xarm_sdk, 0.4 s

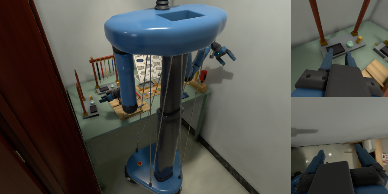R -3 -636 1222, -61 -47 -64, -71 -3 70, 94. L 400 322 933, 54 70 -46, 77 -64 -8, 38. Base. Camera -793 554 1851, 69 -38 -61, -49 -87 -1
right.set_servo_cartesian([-2.5, -636.0, 1222.2, 132.5, -18.3, -68.6])
right.set_gripper_position(850)
left.set_servo_cartesian([399.6, 321.7, 932.8, -169.7, -61.8, 41.2])
left.set_gripper_position(345)
base.move(0.0, 0.0, 0.0)

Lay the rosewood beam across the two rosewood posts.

right.set_servo_cartesian([-2.6, -636.2, 1222.1, 132.5, -18.3, -68.6])
left.set_servo_cartesian([402.6, 269.5, 942.6, -173.0, -53.9, 28.5])
base.move(0.1, -0.2, 0.0)
